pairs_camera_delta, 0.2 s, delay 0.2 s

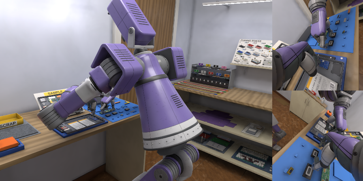R -186 149 1318, -5 97 25, -68 15 -72, 25, tips 16 19 106, 17 75 108, 6 44 74, -10 40 66. L -267 150 1238, -5 97 25, 5 26 -97, 0, tips 21 -44 80, 17 -48 125, 7 -43 74, -10 -40 66. Base. Camera 1316, 5 -97 -25

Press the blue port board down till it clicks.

R: position x=-1 y=+18 z=+4 rotation rx=+0.0 ry=-0.1 rz=+0.1 grip=+1 thumb thumb_x=+0 thumb_y=+0 thumb_z=+0 index index_x=-1 index_y=+0 index_z=+0 middle middle_x=+0 middle_y=+0 middle_z=-1 ring ring_x=+0 ring_y=+0 ring_z=+0 | L: position x=-1 y=+11 z=+3 rotation rx=+0.1 ry=+0.0 rz=+0.1 thumb thumb_x=+1 thumb_y=+0 thumb_z=+0 index index_x=+0 index_y=+0 index_z=+0 middle middle_x=+0 middle_y=+0 middle_z=+0 ring ring_x=+0 ring_y=-1 ring_z=+0 | base forward=+0 left=+0 turn_left=+0.0
